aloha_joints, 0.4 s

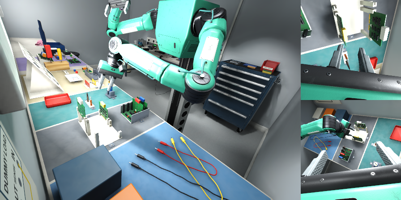R joints 62 45 -27 139 -97 88 44, 445 -125 534, 45 62 -64, 67 -71 -23, 110. L joints 51 34 -63 110 -135 89 148, 583 122 204, 33 -8 -94, 94 -9 34, 34. Torso joints 800. Camera 732 740 505, -50 -71 -49, -85 51 13
[0.893, 0.600, -1.106, 1.921, -2.351, 1.558, 2.579, 0.31, 1.075, 0.786, -0.476, 2.434, -1.695, 1.536, 0.760, 1.00, 0.800]

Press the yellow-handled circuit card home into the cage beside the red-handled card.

[0.799, 0.575, -1.086, 1.861, -2.452, 1.492, 2.833, 0.31, 1.075, 0.786, -0.475, 2.434, -1.694, 1.536, 0.760, 1.00, 0.800]
